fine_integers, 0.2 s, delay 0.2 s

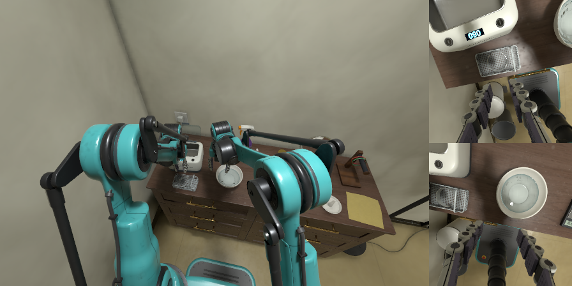R 533 88 219, 0 1 -100, 0 -100 -1, 60. L 511 276 195, 0 1 -100, 0 -100 -1, 30. Camera 52 16 968, 64 13 -76, 19 -98 0
53322,8807,21914,-31344,9,-52,6035,51149,27556,19492,-31336,4,-26,3014

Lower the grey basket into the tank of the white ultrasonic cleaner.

53333,7324,22048,-31423,16,-27,6035,53374,23606,11682,-31410,6,-64,3014
